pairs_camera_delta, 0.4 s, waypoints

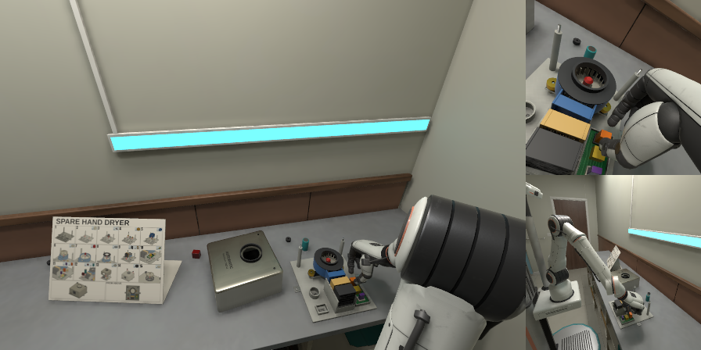R 339 368 807, -11 88 46, -8 -47 88, 10, tips 21 44 176, 22 89 178, 9 61 105, -14 57 94, -31 55 84. Base. Camera 776, 0 -88 -47

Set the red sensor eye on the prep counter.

position x=+0 y=-5 z=-3 rotation rx=+0.0 ry=-0.2 rz=+0.5 grip=+2 thumb thumb_x=+0 thumb_y=-3 thumb_z=+0 index index_x=-1 index_y=+3 index_z=+0 middle middle_x=+0 middle_y=+0 middle_z=+0 ring ring_x=+0 ring_y=+1 ring_z=-1 little little_x=+1 little_y=+1 little_z=+0 | base forward=+0 left=-1 turn_left=+0.0
